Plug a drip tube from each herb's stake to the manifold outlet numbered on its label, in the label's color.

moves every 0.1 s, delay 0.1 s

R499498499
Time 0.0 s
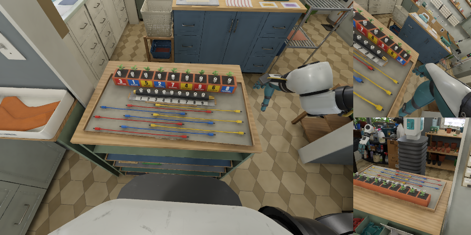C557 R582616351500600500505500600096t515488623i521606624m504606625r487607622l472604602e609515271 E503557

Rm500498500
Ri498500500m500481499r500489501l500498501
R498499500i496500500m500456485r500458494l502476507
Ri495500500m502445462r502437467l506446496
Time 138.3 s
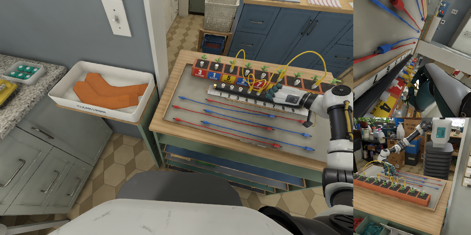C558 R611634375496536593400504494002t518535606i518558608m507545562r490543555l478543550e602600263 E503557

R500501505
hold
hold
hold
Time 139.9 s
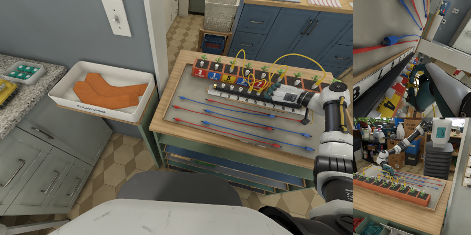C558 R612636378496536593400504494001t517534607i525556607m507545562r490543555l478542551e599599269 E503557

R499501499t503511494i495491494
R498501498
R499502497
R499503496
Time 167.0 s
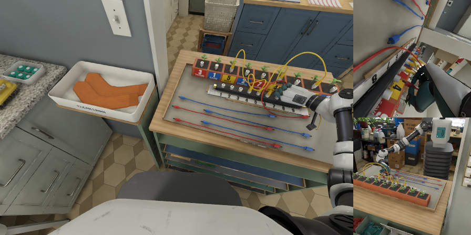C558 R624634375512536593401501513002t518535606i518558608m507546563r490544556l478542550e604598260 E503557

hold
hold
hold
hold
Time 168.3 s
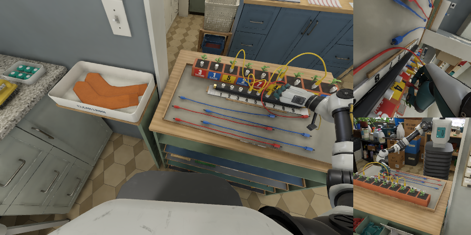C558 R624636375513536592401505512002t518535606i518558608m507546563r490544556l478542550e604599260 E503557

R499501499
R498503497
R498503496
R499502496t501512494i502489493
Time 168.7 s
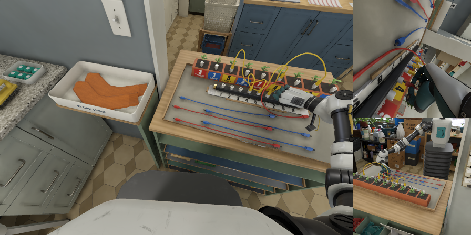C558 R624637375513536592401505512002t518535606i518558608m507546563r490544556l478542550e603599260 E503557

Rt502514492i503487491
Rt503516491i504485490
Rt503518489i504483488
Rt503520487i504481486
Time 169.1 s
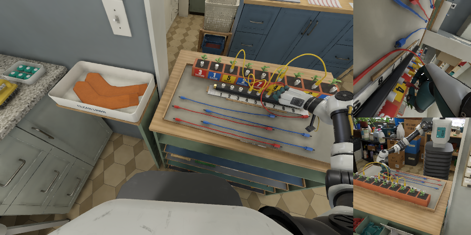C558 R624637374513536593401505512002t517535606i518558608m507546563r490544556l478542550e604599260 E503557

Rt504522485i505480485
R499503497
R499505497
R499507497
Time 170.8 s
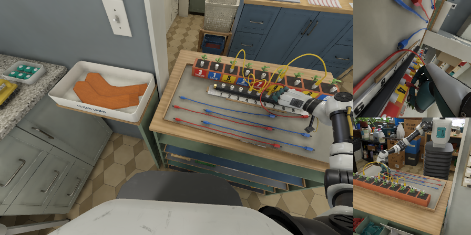C558 R624639374513536593401505512002t516535606i518558608m507546563r490544556l478542550e604600260 E503557

R499495499t500495501i499504500
R499492501t500496500
R499492502t500499500m500499504r500498503l501499503
R498492503t501500499i500501499m500498507r500499503
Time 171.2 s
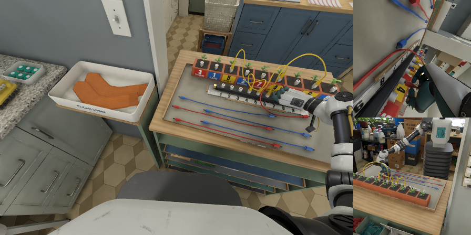C558 R623638374513536592401505512008t516531607i518562609m507546563r490544556l478542550e604599260 E503557

Rt501500500m500498507r500499505l501498506
Rt501500500m500499507r501497504l500499503
Rr501497504l501498503
Rm499500503r500498503l501499503
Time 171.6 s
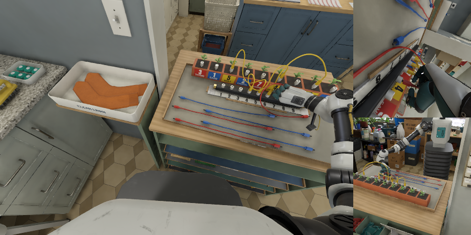C558 R623636375513536592401505512007t517531606i518563608m507543571r490541561l478540556e604599260 E503557

Rt501505500i501495500m499501502r500500504l501500504
R499498499
Ri500495500
Ri500495500
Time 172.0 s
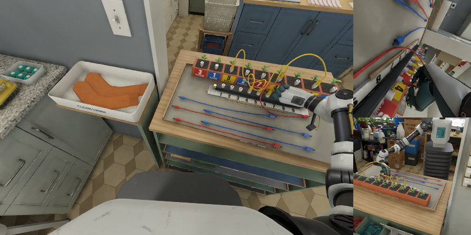C558 R623636375513536592401505512002t518535606i519560608m506544574r490540566l479539559e604599260 E503557

Ri500495500
Rt500501500i500500499
Rt500498499i500499499
Rt500504497i501494497m500500499r500500499l500500499
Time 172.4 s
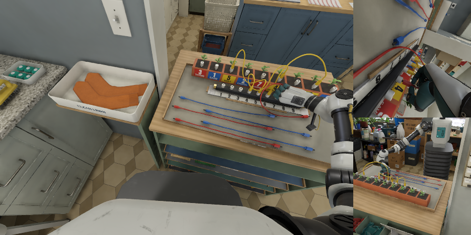C558 R624636375513536592401505512000t518536607i518557608m506544574r490540566l479539560e604599261 E503557

Rt501510494i502488494m500500497r500500497l500500497
Rt501512494i502487493
Rt501508496i502491495m500500497r500500497l501500497
R500502498t500506497i501493496m500500497r500500497l501501498
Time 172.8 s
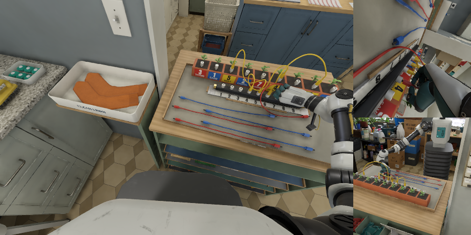C558 R623636375513536592401505512000t518537606i520556608m506544571r490540563l479539557e604599261 E503557

R501508498t500506497i499491495m500500497r500500497l501501498
R502511498t501508496i501489494m500500497r500500497l500500498
R502513498t503509495i503488493m500500497r500500497l500500498
R502517498t503511495i503486492m500500497l500500498
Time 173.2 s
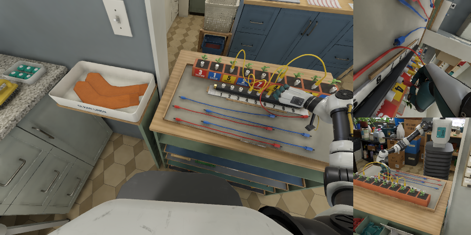C558 R624637376513535593401505512000t516538605i519556608m506544568r491540560l479540555e604599262 E503557

R502518499t503512494i503485491m500500497r499501498l500501498
R502517498t503513493i503484490m500500497l500501498
Rm500501498r500501498
R501512498m500501498r500501499l500501499
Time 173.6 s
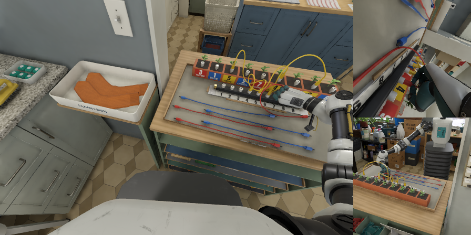C558 R625638376512534593401505512000t516539604i519556608m506544564r490541558l479541552e604599265 E503557

R501508498
R500504498
R500502498i503484490r500502499
R499502498
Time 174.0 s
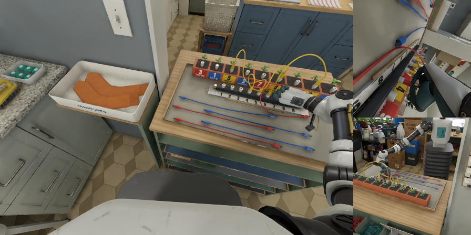C558 R624638375512536593401504512000t517539604i519556608m506545562r490541557l478542551e604599263 E503557

hold
hold
R500499498
R500498499t502507496i502490493m500499503r500499502l501499501
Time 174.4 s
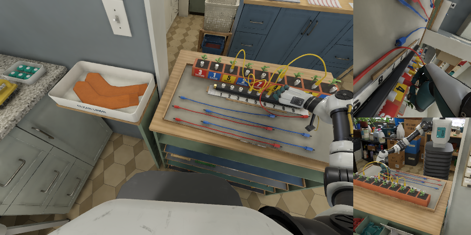C558 R624638375513536592401505512000t517539604i519556608m506545562r490543556l478542551e603599262 E503557

R500497499t501498500i500501497m500498507r500499504l501497503
R499497498t501491502i499508499m500499507r500497507l501498507
R498497492t500490503i499510500m500500505r500498507
R497495485t500491502i499509501l500500504
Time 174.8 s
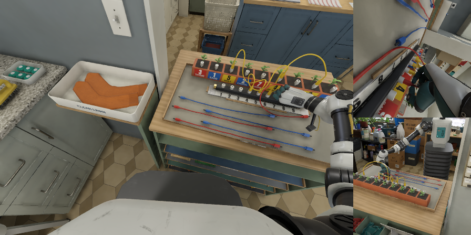C558 R624637374513536592401505512003t518534605i518560607m506543569r490540562l479539556e603599261 E503557

R495492477498499499500t500497500i500503500m500500502
R492490470495498498500m500500504r500500502l500500501
R488489463489495495500i500499500
R486488458482492492500
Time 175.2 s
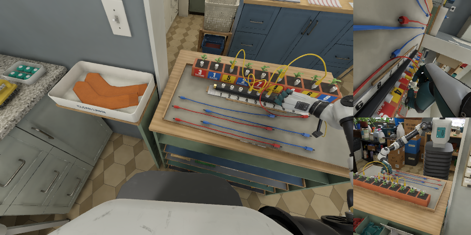C558 R622635366512539591401507510011t518529606i518566607m506543572r490540565l479539559e609596249 E503557

R486489458477491491500
R486492459475490491500
R487493461475490491500
R489493462475490490500
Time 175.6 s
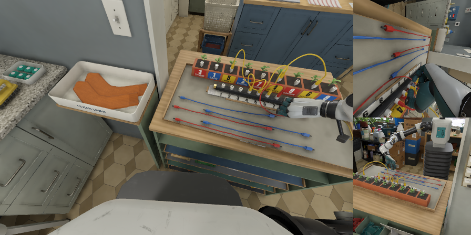C558 R616633347508564576402520493011t518529606i518566608m506543574r491540566l479539559e619582238 E503557

R489494463475490490500
R489494464475491490500
R489494463475491490500
R489494461475490491500
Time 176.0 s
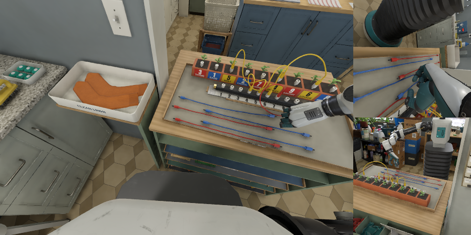C558 R611631328511588546410528467011t518529606i518566608m506543574r491540566l479539559e621576238 E503557

R488493459475490491500
R487493458476491490500
R488494461480493492500
R490495466484495494500
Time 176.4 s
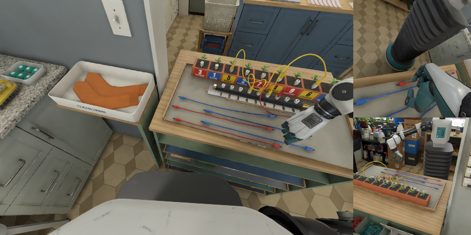C558 R606630309520597516420525446011t518529606i518566608m506543574r491540566l479539559e619582240 E503557

R494496480491497497500
hold
R499499499499500500500
R499499500
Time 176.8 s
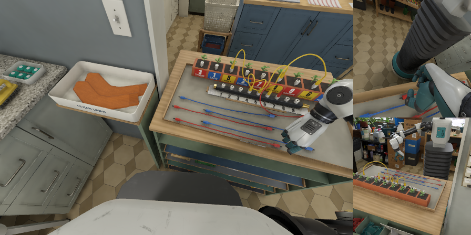C558 R605629302523597506423522440011t518529606i518566608m506543574r491540566l479539559e619581239 E503557

R499498500
R499493500e501496500
R499485500e499489500
R499477500e498483500
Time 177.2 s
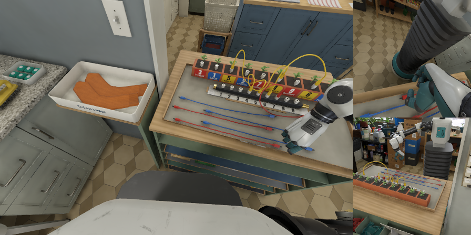C558 R605628301523597505423522440011t518529606i518566608m506543574r491540566l479539559e619581239 E503557

R499474500e498480500
R498476500e498481500
R498480500e497484500
R499487500e497490500
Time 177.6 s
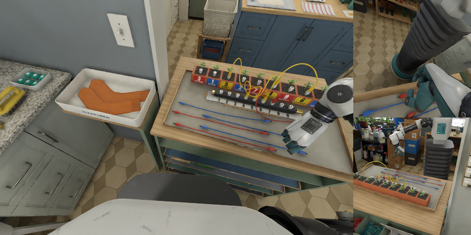C557 R605627303523597505423522440011t518529606i518566608m506543574r491540566l479539559e619583241 E503557

hold
hold
hold
hold
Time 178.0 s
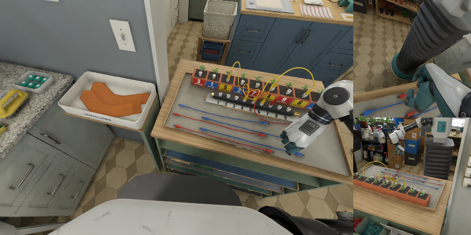C557 R605629303523597505423522440011t518529606i518566608m506543574r491540566l479539559e618585241 E503557

hold
B500500502
B499498509
B498496520
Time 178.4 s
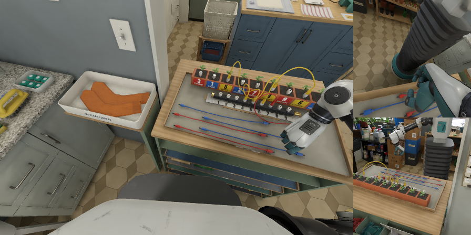C557 R605629303523597505423522440011t518529606i518566608m506543574r491540566l479539559e618584241 E503557

B496494533
B495491544
B494489554
B493488562
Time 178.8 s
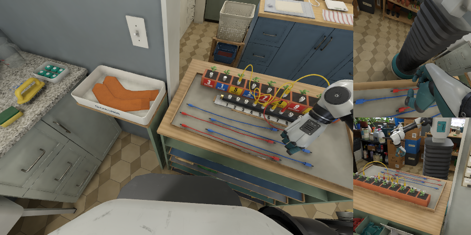C557 R605629303523597505423522440011t518529606i518566608m506543574r491540566l479539559e618584239 E503557

B493487568
B493486573
B492485575
B492485576
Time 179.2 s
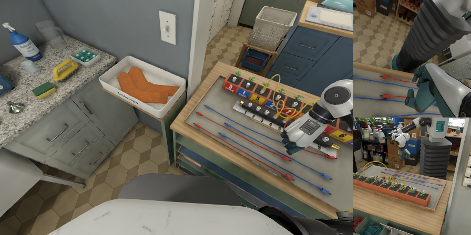C557 R605629303523597505423522440011t518529606i518566608m506543574r491540566l479539559e617584238 E503557

B492485574
B493486570
B493487564
B494489556
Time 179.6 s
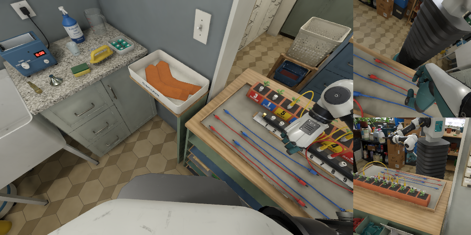C557 R605629303523597505423522440011t518529606i518566608m506543574r491540566l479539559e617584239 E503557

B495491548
B496493539
B497495527
B498497515
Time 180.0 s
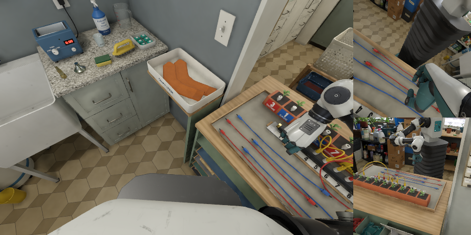C557 R605629303523597505423522440011t518529606i518566608m506543574r491540566l479539559e617584241 E503557

hold
hold
hold
hold
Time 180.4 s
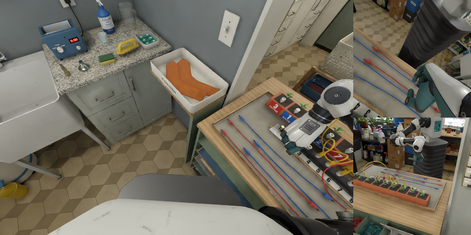C557 R605629303523597505423522440011t518529606i518566608m506543574r491540566l479539559e618584241 E503557

hold
E494499
E475496
E446491
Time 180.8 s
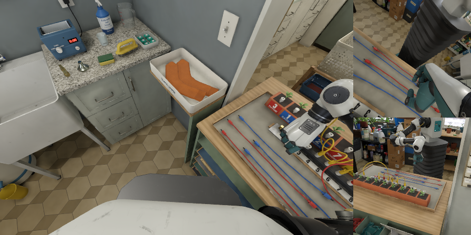C557 R604629305523597506424522439011t518529606i518566608m506543574r491540566l479539559e618584243 E502557

E413485
E384480
E364477
E354475
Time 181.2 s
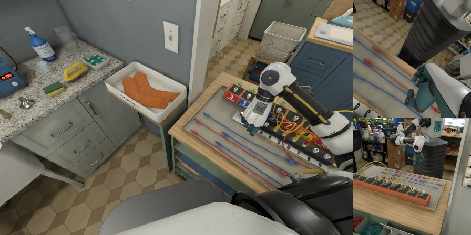C553 R569630338520597514452522415011t518529606i518566608m506543574r491540566l479539559e605585286 E480553

E355475
E368477
E392481
E425487
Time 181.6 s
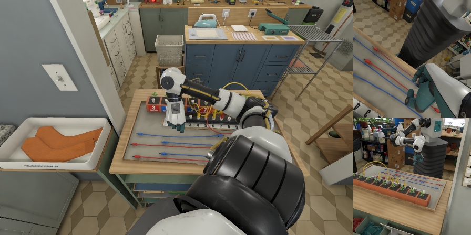C548 R503632358509597522504522402011t518529606i518566608m506543574r491540566l479539559e561587332 E449548

hold
hold
hold
hold
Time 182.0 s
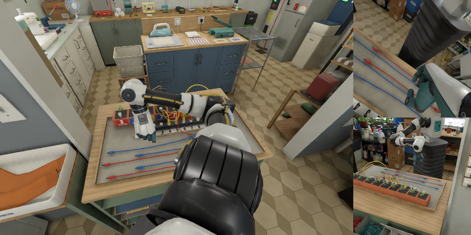C545 R471633355503597524529522407011t518529606i518566608m506543574r491540566l479539559e533588345 E434545

hold
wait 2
R512506508500500498500
R524514518500499497500
R533518524500499495500
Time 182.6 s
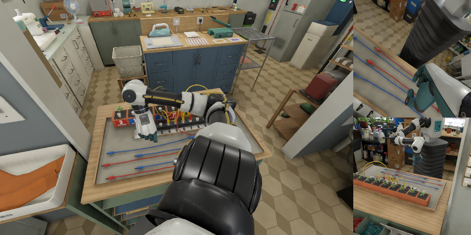C545 R474635357505597524530521407011t518529606i518566608m506543574r491540566l479539559e535586345 E434545

R536520526500499494500
R537521527500499494500
R537521527500499493500
R538519526501499492500
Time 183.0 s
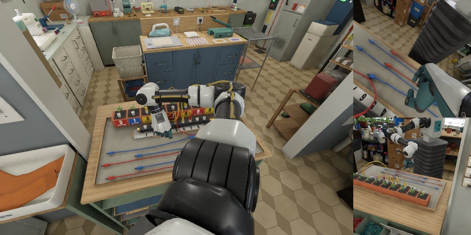C545 R490644369513596523533518407011t518529606i518566608m506543574r491540566l479539559e540575347 E434545

R540518524501498492500
R543514523500497492500
R544511521500496492500
R546508519501496492500
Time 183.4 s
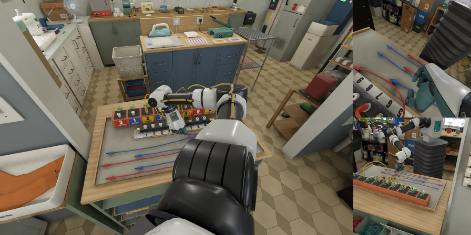C545 R509652380523594524538514408011t518529606i518566608m506543574r491540566l479539559e543577346 E434545

R547506517501496492500
R548505517500496493500
R548505517500497493500
R548504517501497493500
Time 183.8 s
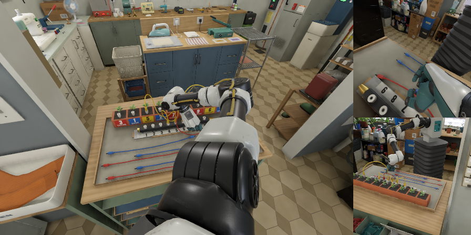C545 R530656389532591526545510411011t518529606i518566608m506543574r491540566l479539559e545572346 E434545

R547505515501497494500
R543507514501497495500
R535511511500498496500
R522516506500499497500
